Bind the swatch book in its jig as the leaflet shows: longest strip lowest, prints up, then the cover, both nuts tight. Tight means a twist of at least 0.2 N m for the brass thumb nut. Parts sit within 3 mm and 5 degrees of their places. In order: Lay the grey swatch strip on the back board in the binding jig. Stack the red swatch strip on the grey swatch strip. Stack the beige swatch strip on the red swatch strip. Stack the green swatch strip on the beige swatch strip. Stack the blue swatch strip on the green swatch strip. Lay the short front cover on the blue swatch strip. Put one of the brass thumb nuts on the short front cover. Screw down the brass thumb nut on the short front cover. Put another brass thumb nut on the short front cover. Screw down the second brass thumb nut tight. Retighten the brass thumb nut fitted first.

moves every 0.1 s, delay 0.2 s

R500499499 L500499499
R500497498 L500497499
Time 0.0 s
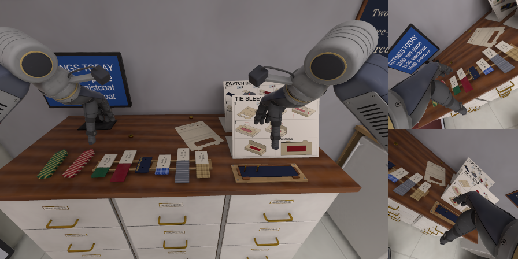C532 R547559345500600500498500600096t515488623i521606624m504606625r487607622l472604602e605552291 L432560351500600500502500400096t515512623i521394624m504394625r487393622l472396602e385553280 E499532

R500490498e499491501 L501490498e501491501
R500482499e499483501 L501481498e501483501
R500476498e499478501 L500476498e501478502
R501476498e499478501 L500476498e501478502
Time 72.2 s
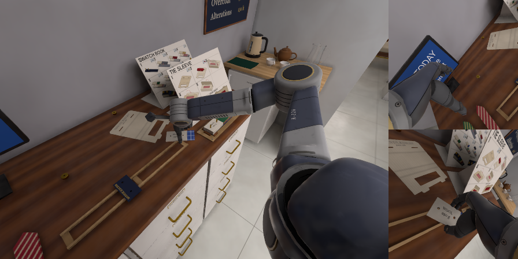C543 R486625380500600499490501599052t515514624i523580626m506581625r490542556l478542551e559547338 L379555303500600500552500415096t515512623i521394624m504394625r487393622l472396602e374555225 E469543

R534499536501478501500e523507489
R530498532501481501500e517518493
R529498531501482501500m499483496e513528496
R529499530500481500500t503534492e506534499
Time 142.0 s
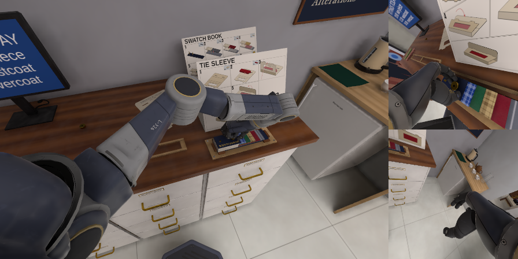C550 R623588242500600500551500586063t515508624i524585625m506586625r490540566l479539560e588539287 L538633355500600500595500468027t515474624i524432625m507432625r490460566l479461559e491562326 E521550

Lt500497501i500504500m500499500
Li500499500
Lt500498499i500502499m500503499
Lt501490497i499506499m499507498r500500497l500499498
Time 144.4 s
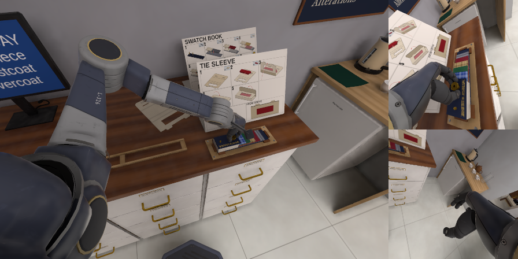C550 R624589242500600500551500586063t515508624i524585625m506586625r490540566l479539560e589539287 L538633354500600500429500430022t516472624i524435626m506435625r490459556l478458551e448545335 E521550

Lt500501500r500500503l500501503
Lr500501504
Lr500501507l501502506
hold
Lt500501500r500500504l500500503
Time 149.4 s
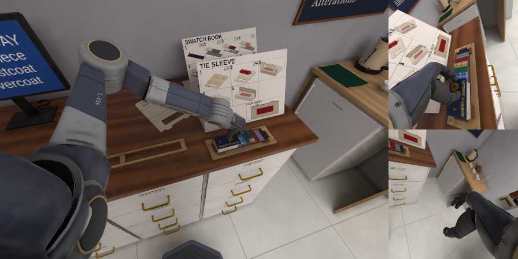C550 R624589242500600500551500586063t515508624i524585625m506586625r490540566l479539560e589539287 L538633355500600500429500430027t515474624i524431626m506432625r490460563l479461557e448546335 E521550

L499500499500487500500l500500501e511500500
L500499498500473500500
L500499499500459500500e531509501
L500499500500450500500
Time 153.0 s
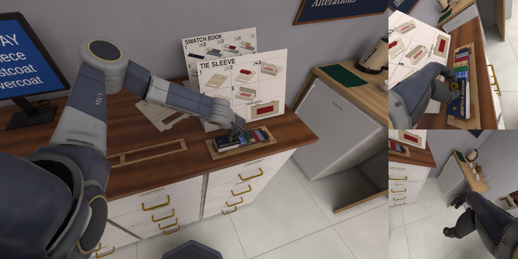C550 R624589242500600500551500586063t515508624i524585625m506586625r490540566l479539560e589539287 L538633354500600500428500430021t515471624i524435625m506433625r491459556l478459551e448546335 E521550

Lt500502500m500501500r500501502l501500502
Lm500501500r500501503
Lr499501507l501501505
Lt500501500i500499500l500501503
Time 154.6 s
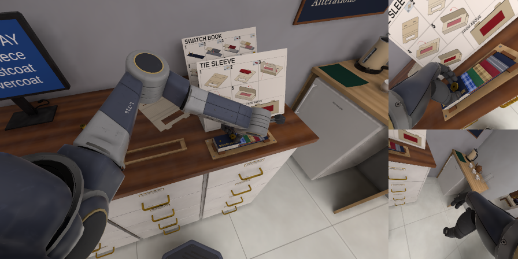C550 R624589242500600500551500586063t515508624i524585625m506586625r490540566l479539560e588539287 L538633355501600499530499405027t515474624i524432625m507432625r490459566l479461560e470552334 E521550

L498500499500447501500
L499500499500455500500
L498501498500466500500t500496500i500502500m500504500
L498500499500481500500t500495500i500503500m500505500
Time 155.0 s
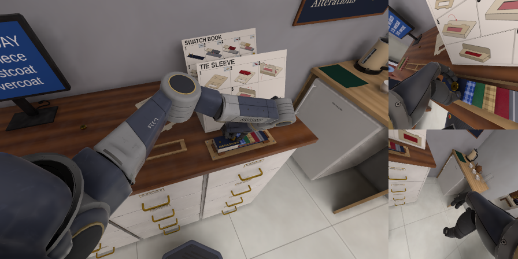C550 R624590242500600500551500586063t515508624i524585625m506586625r490540566l479539560e588540287 L538634355500600500590500456027t515474624i524432625m507432625r490459567l479461560e488561327 E521550

Lm500499500
Li500504501m500498500
Lt499500500i500499501m500502500
Lt501490497i499503499m500507498r500500498l500500499
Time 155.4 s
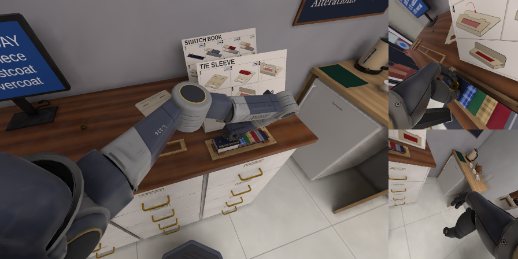C550 R623590242500600500551500586063t515508624i524585625m506586625r490540566l479539560e588540287 L538634355500600499598500479022t515470624i524434625m507433625r490459567l479461560e494565323 E521550

Lt501485495i499506497m499509497r500500497l500500497
Lt501489497i499505498m499506498l501500497
L498499499500502500500t501489497i499505499m500507498r500500497
L498499499500513500500t501487496i499507498m500508497r500500497l501499497
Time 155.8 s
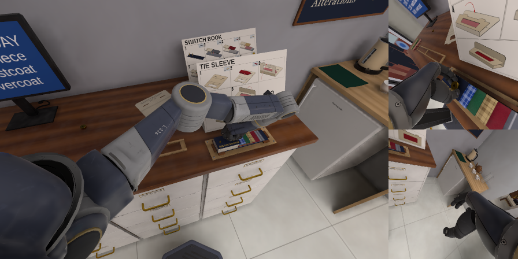C550 R623590242500600500551500586063t515508624i524585625m506586625r490540566l479539560e588540287 L538634355500600500598500478018t515468624i524435625m506435625r490460564l479461558e494565323 E521550

L498499499500527500500e483488511
L498499499500541499500m500508497r500500497l500500498
L498499499500550499500r500500497l500500498
L498499499500554500500t501485495i499507498m500509497l500500498e464480515
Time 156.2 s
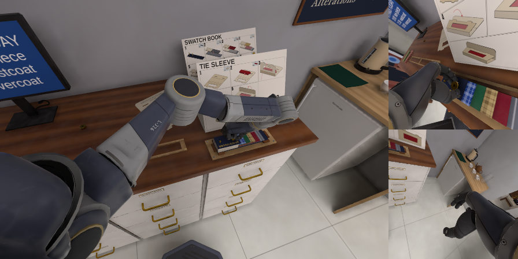C550 R623589242500600500551500586063t515508624i524585625m506586625r490540566l479539560e588539287 L538634355500600500587500451018t516468624i523435625m506435625r490460561l479460555e490562326 E521550

L499499499500554500500t501482495i499508498r500499497l500499498
L499499499500554500500t501480493i499509497m499510496e458481511
L499499499500554499500l500499499
L499499499500555499500t501482494i499508498r500499499l500499499e451489506
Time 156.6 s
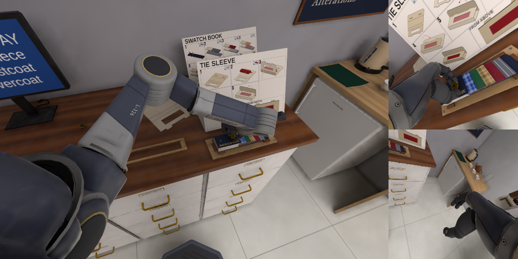C550 R624588242500600500551500586063t515508624i524585625m506586625r490540566l479539560e589539287 L538633355499600500525500403018t516468624i523435625m506436625r490459558l479460552e475553333 E521550

L499499499499553499500t501483494m500509497e456488502
L499499499500545499500t500484495i499507498m501508497r499499499l500499499
L499499499500534499500t500488496i499506498m501506498
L500499499500519499500t500496499i500502499m500502499r500499500
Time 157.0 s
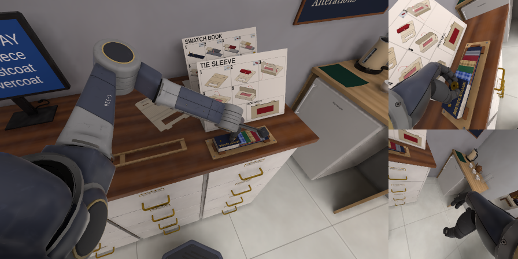C550 R624589242500600500551500586063t515508624i524585625m506586625r490540566l479539560e589539287 L538633355499600500448499415017t516468624i524435625m505436625r490458557l478459551e455547335 E521550

L500499499500507499500t500501500i500499500m499500500r501500501l500501501
Lt500502500i500498500m499498500
Lt500502500i500497500m500497500r500501500
hold
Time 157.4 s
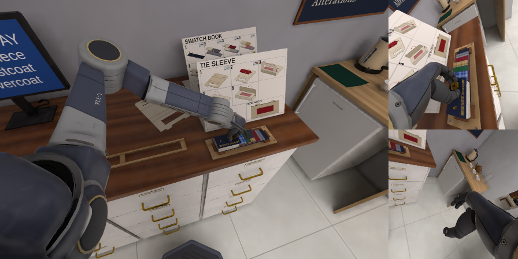C550 R624588242500600500551500586063t515508624i524585625m506586625r490540566l479539560e589539287 L538633355500600500428500430020t516470624i524434625m505435625r491458557l478459551e448546335 E521550

Li500499500
Lt500502500i500501500r500501502l501500502
Lt499503500i500501500r500501504
Li500500501l501501505
Lr500500506l500501503
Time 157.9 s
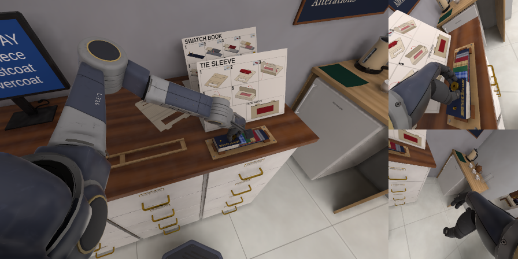C550 R624589242500600500551500586063t515508624i524585625m506586625r490540566l479539560e589539287 L538633355500600500428500430024t516472624i524432625m506432625r490459557l478459552e448546335 E521550

Lm501499500
Lr500500504l500500502
L499499499500498500500
L499499499500486500500e509502501
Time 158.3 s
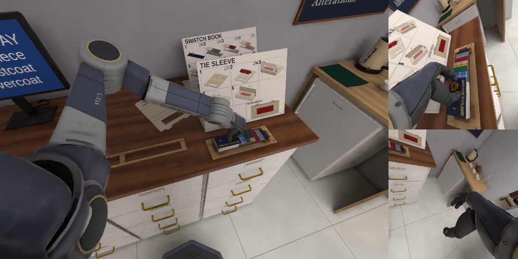C550 R624589242500600500551500586063t515508624i524585625m506586625r490540566l479539560e589539287 L538633355500600500428500430027t515474624i524432626m506432625r491460564l478460556e448546335 E521550

L500500498500472500500l500500502
L500500499500459500500e532507501
L500500499500450501500
L501499499500446501500l500501501e548512496
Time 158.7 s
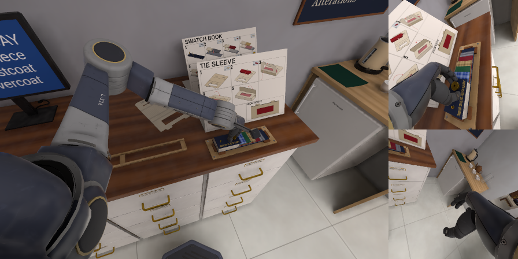C550 R624589242500600500551500586063t515508624i524585625m506586625r490540566l479539560e589539287 L538633354500600500445500417027t515474624i524432626m507431625r491460566l479460558e451548335 E521550

L500499499500445501500
L500499500501445501500e548518489
L499500499500445501500
L498500499500445501500e543519483
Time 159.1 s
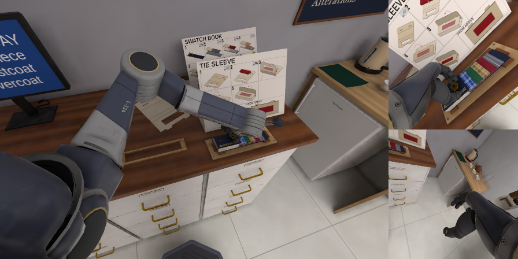C550 R624589242500600500551500586063t515508624i524585625m506586625r490540566l479539560e588539287 L538633355501600499519499402027t515474624i524432626m507431625r491460566l478461560e470553334 E521550

L498500499500446501500
L499499499500455500500
L498500499500466500500t500496500i500505500m500504500
L497500499500481500500m500505500
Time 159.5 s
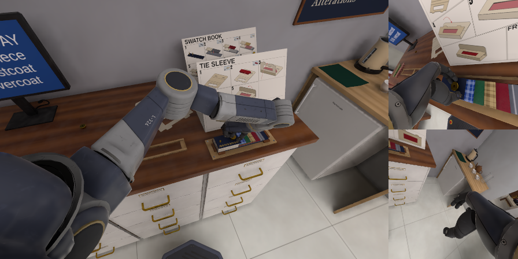C550 R624589242500600500551500586063t515508624i524585625m506586625r490540566l479539560e588539287 L538633355500600500586500448027t515474624i524432626m507431625r491460566l478461560e488561327 E521550

L497500499500494500500t500496500i500505500m500505500
L498499499t500499500i499503499m500501499
Lt501491497i499505498m499504498r500500499l501499498
Lt502483495i499508497m499507497r500500497
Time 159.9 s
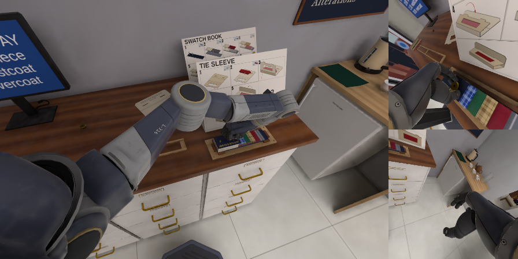C550 R623589242500600500551500586063t515508624i524585625m506586625r490540566l479539560e588539287 L538633355500600500598500479021t515471624i524436626m507435626r491460566l478461560e494565324 E521550

L499500499500502500500t501489497i499506498m500504498l501499497
L499499499500513500500t501489497i499507498m500505498r500500497e493492504
L498499499500527499500r499500497l500500498
L498499499500541499500l500500498
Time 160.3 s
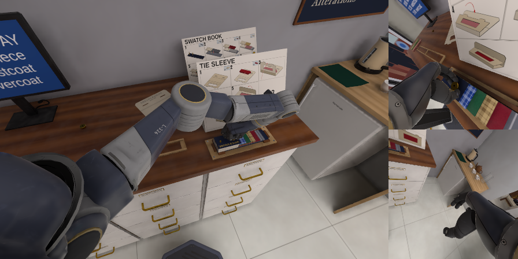C550 R623589242500600500551500586063t515508624i524585625m506586625r490540566l479539560e588539287 L538634355500600500597500477018t515469624i524437625m506436625r491460563l479460558e494565323 E521550

L498499499500550500500t501488496r500500497l500500498e468482518
L498499499500554500500t501486496i498509498m500506498l500499498
L499499499500555500500t501484495i498509497m500507497r500499497l500499498e459481514
L499499499500554499500l500499498
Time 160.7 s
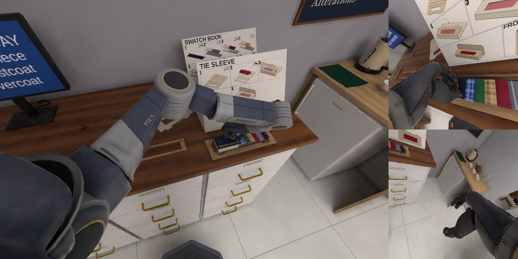C550 R623589242500600500551500586063t515508624i524585625m506586625r490540566l479539560e588539287 L538633355500600500570500428018t515469624i524437625m506436625r490460560l479460555e483558330 E521550

L498499499500554499500t501483495i499510497m500508498l500499498e453485509
L498500499500555500500r500499498l500499498e454485505
L498500498500553500500
L498499498499545499500t501485495m500506497r500499499e464493500
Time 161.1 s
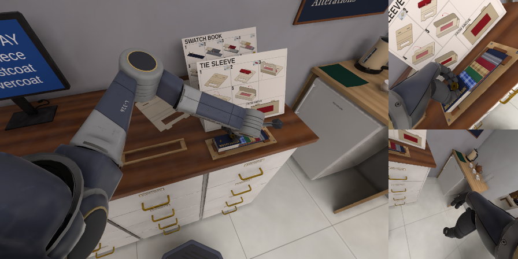C550 R624589242500600500551500586063t515508624i524585625m506586625r490540566l479539560e589539287 L538634355500600500494500400018t515469624i524437625m506436624r490459557l478459552e464551335 E521550

L499499499499534499500t500489497i499507498m500505498
L500500500500519499500t500496499i499502499m500502499
L500499499t500501500i500499500m500499500
Lt500501500i500497500m500498500
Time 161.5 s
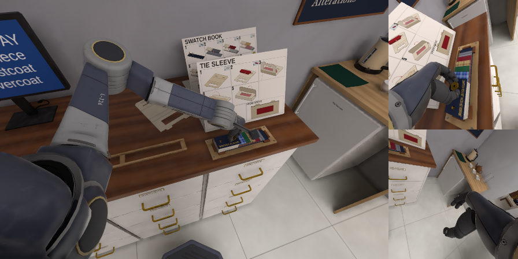C550 R624589242500600500551500586063t515508624i524585625m506586625r490540566l479539560e589539287 L538634354499600500432499426018t515469624i524437625m506436625r490458556l478458551e449546335 E521550

Lt500503500i500497500m500497500
Li500497500m500497500
hold
Li500498500r500502502l500501501
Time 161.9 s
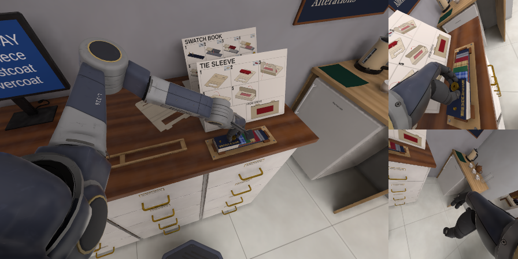C550 R624589242500600500551500586063t515508624i524585625m506586625r490540566l479539560e589539287 L538633354500600500428500430023t515472624i524435625m506434625r490458556l478458551e448546335 E521550

Lt500501500r500502506l501502505
Ll500501503
Ll501501505
Li499500500r500500502l501501504
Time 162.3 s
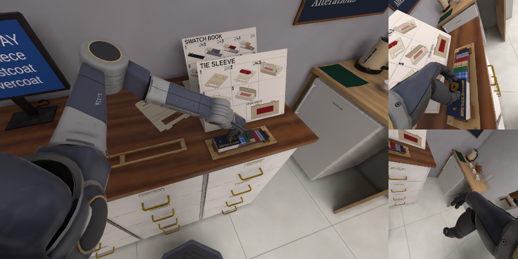C550 R624589242500600500551500586063t515508624i524585625m506586625r490540566l479539560e589539287 L538633354500600500429500430027t515474624i524432625m506432625r490460560l478460554e448546335 E521550

Lr500500502
L499500499500498500500r500500502l500500502
L499500499500487500500r500500502l500500501e509502501
L499499499500473500500r500500502
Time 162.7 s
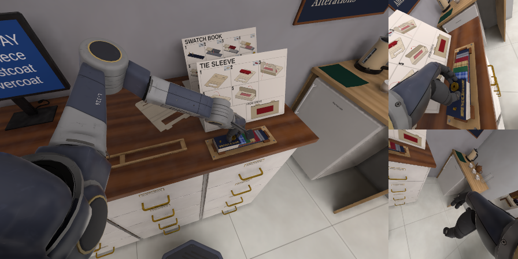C550 R624589242500600500551500586063t515508624i524585625m506586625r490540566l479539560e589539287 L538634355500600500429500430027t515474624i523432625m506432625r490460563l479461558e448546335 E521550

L500499499500459500500e530509501
L500500499500450500500r500500501e542511499
L501499499500446501500e548513496
L500499499500445501500e551513492
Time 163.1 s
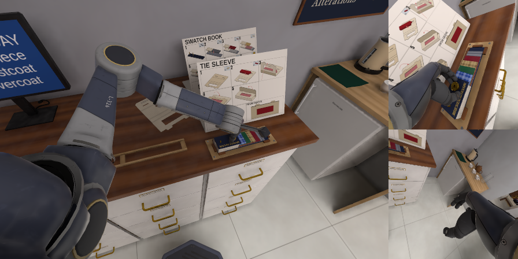C550 R624589242500600500551500586063t515508624i524585625m506586625r490540566l479539560e589539287 L538634355500600499469499405027t515474624i523432625m506432625r490460565l479461559e455549336 E521550

L500499499501445501500
L499499500500445501500
L498500499500445501500e544519483
L498500499500446501500
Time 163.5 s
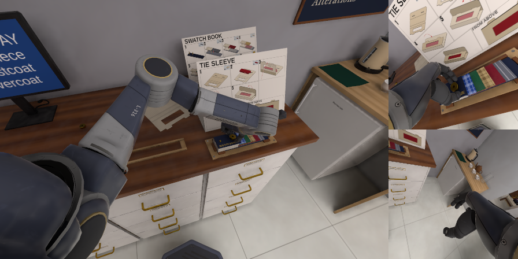C550 R624588242500600500551500586063t515508624i524585625m506586625r490540566l479539560e588539287 L538633355500600500549500413027t515474624i523432625m506432625r490460566l479461559e475554333 E521550

L499499499500455500500
L498500499500466500500t500497500i500504500m500504500
L498500499500481500500t500496500i500505500m500505500
Li500505500m500505500
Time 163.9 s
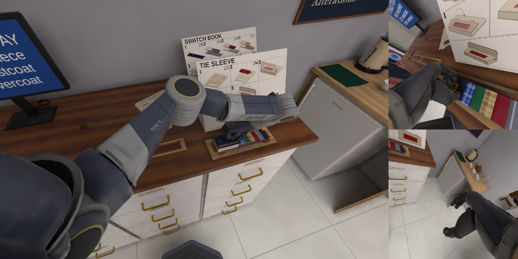C550 R623589242500600500551500586063t515508624i524585625m506586625r490540566l479539560e588539287 L538633355500600500595500468027t515474624i523432625m506432625r490460566l479461559e491562326 E521550

Lt500499500i500501500m500501500
Lt501495499i500504499m500504499
Lt501485496i499508498m500507497r500500498l500500498
L499499499500502500500t502479493i498511496m499511495r500500497
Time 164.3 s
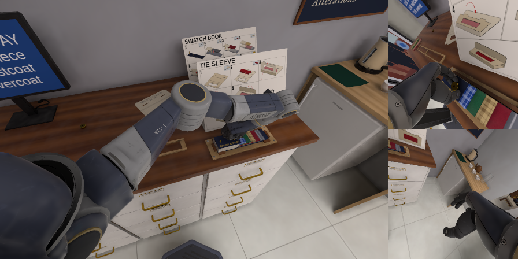C550 R623588242500600500551500586063t515508624i524585625m506586625r490540566l479539560e589539287 L538633355500600500598500478021t515471624i524435626m506434626r490460566l479461559e494564324 E521550

L499499499500513500500t502481493l501500497
L499499499500527500500t501485495i499510497m500510496r500500497e483488510
L498499499500541499500t500489497i499508498m500507498r500500497l501499498
L498499499500550499500r500500497l500500498e466482518
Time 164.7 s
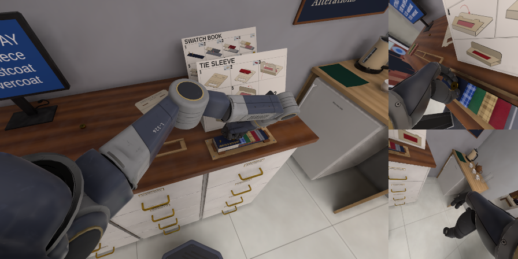C550 R623589242500600500551500586063t515508624i524585625m506586625r490540566l479539560e588539287 L538633355500600499594500465017t516468623i523436625m505436625r490460563l479461557e493564324 E521550

L498499499500554500500t500488497m500508498r500500497l500500498
L498499499500555500500t500486496i499508498m500508497l500500498e459480514
L498500499500554499500t500485495i499508498r500499498l500499498
L498500498500554499500l500499498e453485509
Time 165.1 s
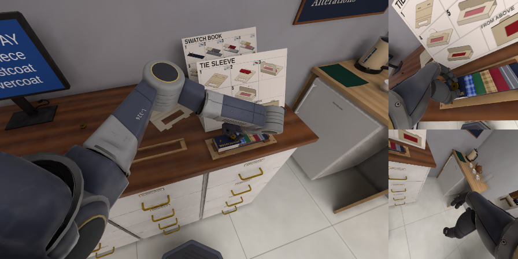C550 R624589242500600500551500586063t515508624i524585625m506586625r490540566l479539560e589539287 L538633355500600500544500410018t516470624i523437625m506436625r491460559l479460554e479556332 E521550

L498500498500554500500t500486496i499507498m500506498r499499498
L498500499500553500500t499488497r499499499l500499499e457489502
L498500499499545499500i499507498l500499499
L498499499499534499500t499491498i499505499m500504499
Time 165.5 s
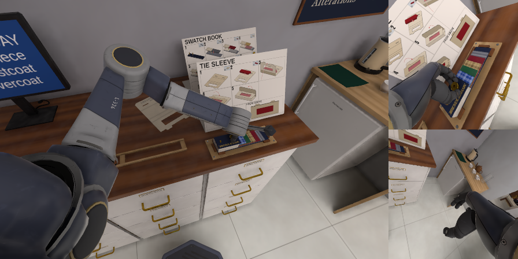C550 R624589242500600500551500586063t515508624i524585625m506586625r490540566l479539560e589539287 L538634355499600500464500407018t516469624i524437625m506436625r490459557l479459552e459550335 E521550

L499499499500519499500t500497499i500502499m500502499
Lt500501500i500499500m500499500l500501501
Lt500502500i500498500m500498500
Lt500503500i500497500m500497500
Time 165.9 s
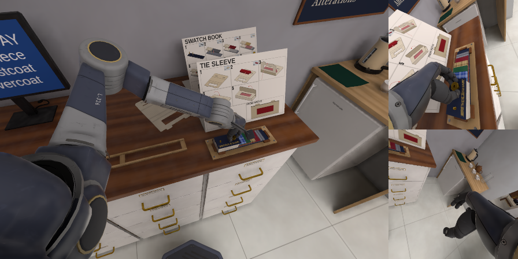C550 R624589242500600500551500586063t515508624i524585625m506586625r490540566l479539560e589539287 L538633354500600500428500430019t516470624i524436625m506436626r490459557l478458551e448547335 E521550

L499500500500500500500i500497500m500497500r500501500
hold
L499500499i500498500r500502503l501501502
Lt500501500r500500506l501502503e503498500
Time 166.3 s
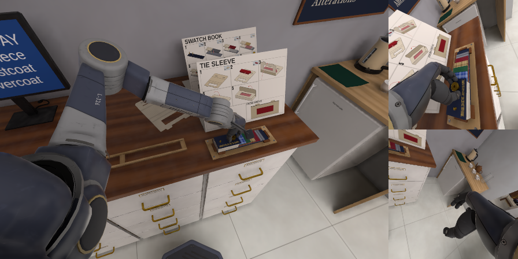C550 R624589242500600500551500586063t515508624i524585625m506586625r490540566l479539560e589539287 L538633355500600500428500430026t516473624i524433626m506432626r490459557l478459552e448547335 E521550

Lr500500505l501501505
Lm501500500
Lr500500502l500500503
Lr500500502
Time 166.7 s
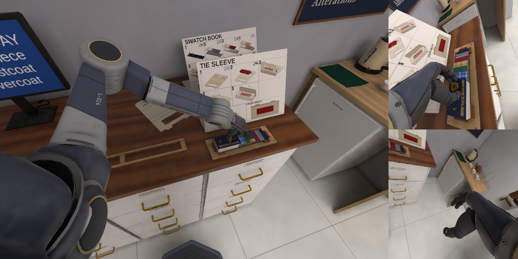C550 R624589242500600500551500586063t515508624i524585625m506586625r490540566l479539560e589539287 L538634354500600500428500430027t515474624i524432626m506432626r490460563l479461556e448546335 E521550

L499499499500498500500r500500502l500500502
L499499499500486500500r500500502
L500499499500473500500e519505501
L500500499500460500500
L500500499500450500500e543511499
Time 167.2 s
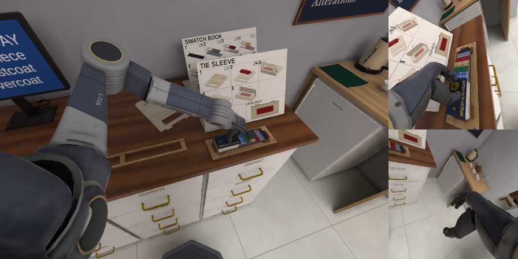C550 R624589242500600500551500586063t515508624i524585625m506586625r490540566l479539560e589539287 L538634355500600500435500424027t515474624i524431626m507432626r490460565l478461559e449547335 E521550

L501499499500445500500
L500499500500445501500e549517493
L499500499500445501500e549517489
L499500499500445501500
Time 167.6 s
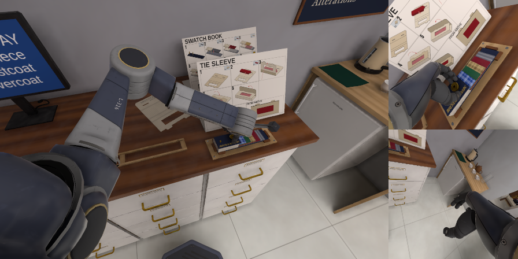C550 R624588242500600500551500586063t515508624i524585625m506586625r490540566l479539560e589539287 L538633355501600499499499400027t515474624i524431626m507432626r490460566l478461559e465551335 E521550

L499500499500445501500e543521483
L498499499500447501500
L498499499500455501500
L498500499500466500500t500496500i500505500m500505500
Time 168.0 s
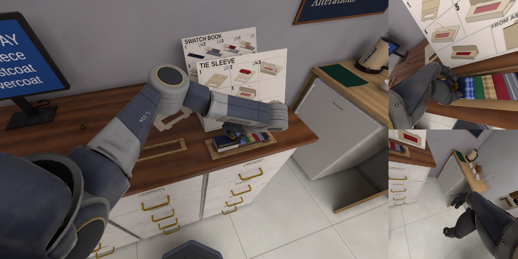C550 R624589242500600500551500586063t515508624i524585625m506586625r490540566l479539560e588539287 L538633355500600500573499432027t515474624i524431626m507432626r490460566l478461559e484559330 E521550

L498500499500481500500m500506500
Lt500496500i500505500m500501499
Li500501499m500503498
Lt500492497i499504498m499506497r500499498l501500498
